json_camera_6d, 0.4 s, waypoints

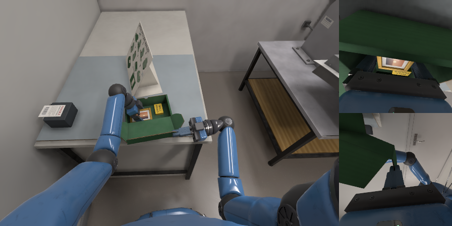R 23 85 671, -98 16 -12, 19 90 -40, 2. L -150 17 895, 37 49 79, -20 -79 58, 90. Base. Camera 763, 0 -60 -80
{"right": {"position": [0.023, 0.085, 0.671], "rotation": [-0.043, 0.415, 0.909, 0.193, 0.896, -0.400], "gripper": 0.002}, "left": {"position": [-0.150, 0.017, 0.895], "rotation": [-0.910, 0.368, 0.192, -0.196, -0.790, 0.581], "gripper": 0.090}, "base": [0.000, 0.000, 0.000]}

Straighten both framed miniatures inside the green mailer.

{"right": {"position": [0.023, 0.085, 0.672], "rotation": [-0.044, 0.417, 0.908, 0.191, 0.896, -0.402], "gripper": 0.000}, "left": {"position": [-0.139, 0.015, 0.898], "rotation": [-0.910, 0.368, 0.192, -0.196, -0.790, 0.581], "gripper": 0.094}, "base": [0.000, 0.000, 0.000]}
